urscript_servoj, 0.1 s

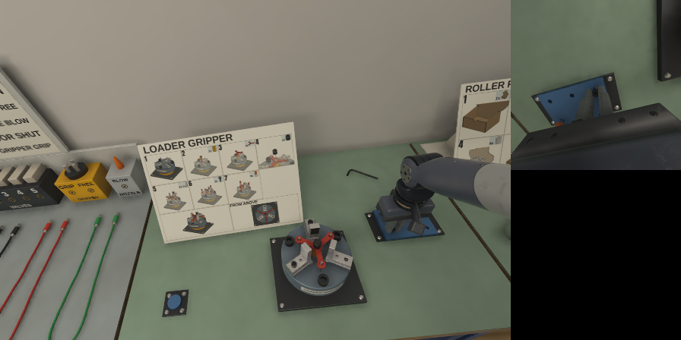R joints -2 41 87 0 52 1, 522 19 39, 0 0 -100, -3 100 0, 12. Torso joints 524. Base. Camera 173 343 683, 69 4 -72, -4 -99 -10
servoj([-0.0424, 0.7171, 1.5172, -0.0042, 0.9114, 0.0162])
rq_move(228)
set_torso([0.524])
set_base([0.000, 0.000, 0.0000])

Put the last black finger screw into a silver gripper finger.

servoj([-0.0416, 0.6868, 1.5066, -0.0040, 0.9523, 0.0153])
rq_move(255)
